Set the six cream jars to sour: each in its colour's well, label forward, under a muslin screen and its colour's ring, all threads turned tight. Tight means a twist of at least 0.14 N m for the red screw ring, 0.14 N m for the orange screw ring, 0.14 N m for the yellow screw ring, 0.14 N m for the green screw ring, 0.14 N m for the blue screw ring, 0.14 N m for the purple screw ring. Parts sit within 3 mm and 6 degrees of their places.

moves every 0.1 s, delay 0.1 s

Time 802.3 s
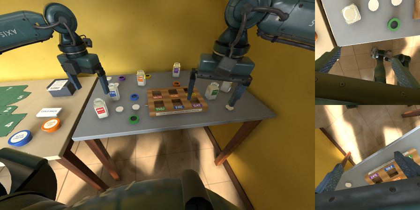C543 R540560319500600501403500523110e604517281 L441566341500600499597499477110e386523292 E514542

hold
R500503500 L500503500
R500510500e500509500 L500510500e500509500
R500518500e500518500 L500518500e500518500
R500522500e500523500 L500522500e500523500
R500520500e500521500 L500520500e500521500
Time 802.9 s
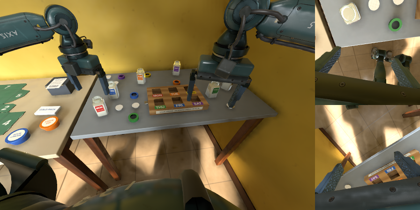C543 R540561319500600500403500523110e604516281 L441567341500600499597499477110e385522292 E514542

R500515500e500516500 L500515500e500517500
hold
hold
hold
hold
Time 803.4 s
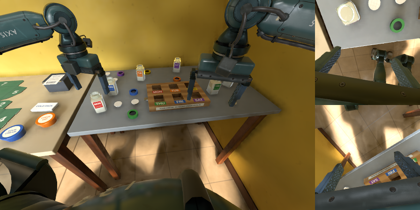C543 R540560319500600501403500523110e604517281 L441567342501600500597499477110e386524292 E514542

hold
B501500501
B507497507
B517493519
B529489533
B540486545
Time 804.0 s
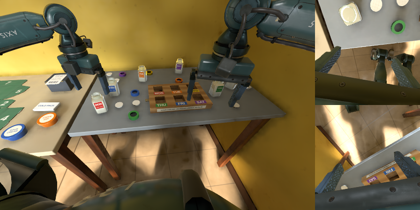C543 R540560319500600501403500523110e604517279 L441567342501600500597499477110e385524292 E514542

B549483555
B556481562
B561480568
B563480571
B564480572
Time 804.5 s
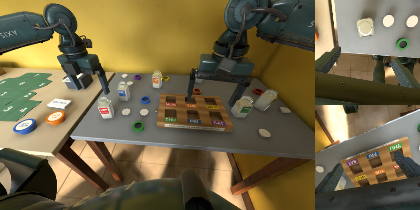C543 R540561319500600501403500523110e603517275 L441567342501600500597499477110e385524292 E514542

B561480568
B557481563
B550483557
B541486547
B531489536
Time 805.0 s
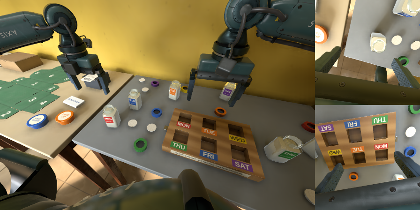C543 R540561319500600500403500523110e604517277 L441567341500600499597499477110e385524292 E514542

B521493523
B509497511
hold
hold
hold
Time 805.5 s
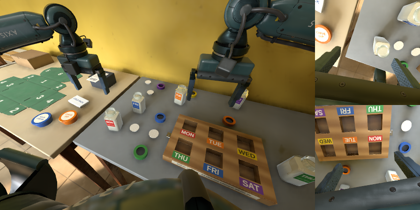C543 R540561319500600500403500523110e604517281 L441567342501600499597499477110e386524292 E514542

hold
hold
hold
E493500
E471498
E443496
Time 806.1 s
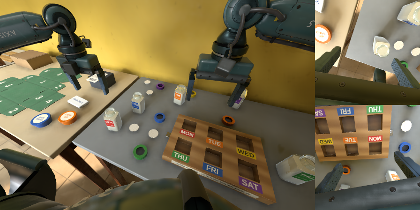C543 R539561320500600501402500522110e603517282 L439567341500600499598499478110e385524290 E513542

E423495
E423495
E445497
hold
hold
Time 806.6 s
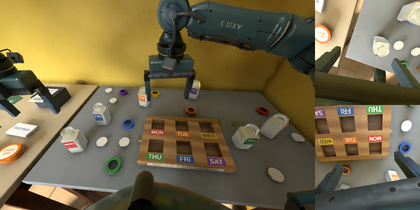C542 R508561327500600500401500489110e581518313 L406567314501600500599499511110e372524248 E494541

hold
hold
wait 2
L509510499500499500466
L518520498500498500500
L525528497500497501500
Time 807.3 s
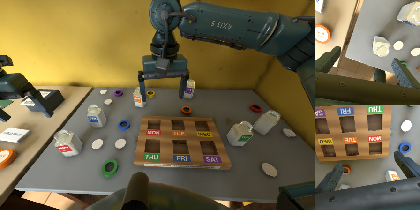C542 R506561327500600500401500486110e579518315 L406569311501600500599499514108e371524245 E492541

L527530497501496500500
L525527498501496500500
L520521498500496500500
L511511499
hold
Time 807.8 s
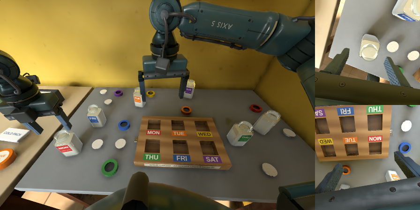C542 R506561327500600500401500486110e579518314 L418582310500600500598500521076e372526251 E492541

L500500500
hold
L500503500
L500518500500501500500
L499535499500502500500e499508502
L499542499e499510503
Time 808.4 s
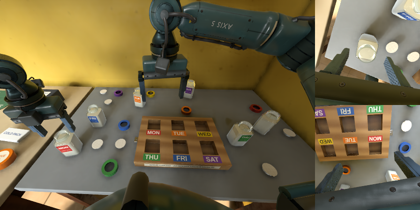C542 R506561327500600500401500486110e579518315 L419586310500600500598500521076e372527251 E492541

L500539500e500510505
L500530500e500508504
L500519500e500504502
L500509500
hold
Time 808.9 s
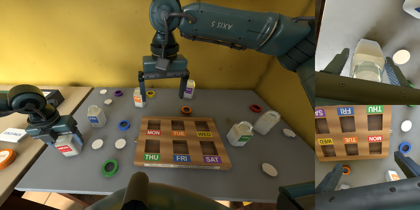C542 R506561327500600500401500486110e579518314 L419604309500600500598500520076e372531253 E492541

hold
hold
L500500500500500500460
L500500500500500500460
L500500500500500500460
L500500500500500500460
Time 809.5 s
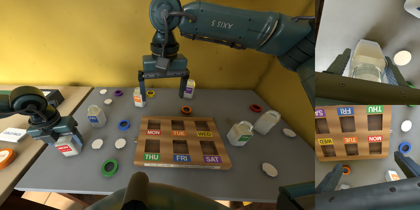C542 R506561327500600500401500486110e579518314 L419604309500600500598500520066e372531253 E492541

L500500500500500500460
L500500500500500500490
R509501501500502500466 L502493501500501500490
R524504502500506500500 L505481502500501500490
R540506503500511500500 L516473506500502500500
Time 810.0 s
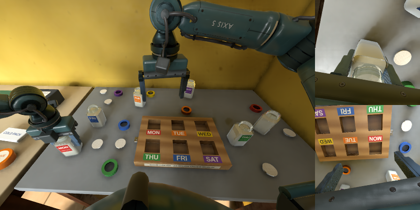C542 R507561327500600500401500487110e580518314 L419604309500600500598500519054e373531253 E492541

R551508503500514500500 L531474510500503500500
R557509504500516500500 L543481514500504500500
R561510504500516499500e549510472 L549486516500504500500e526484540
R562510504500516499500e546510468 L551490516500504500500e530485541
R562509504500517500500e543513466 L552492516501504500500e533487539
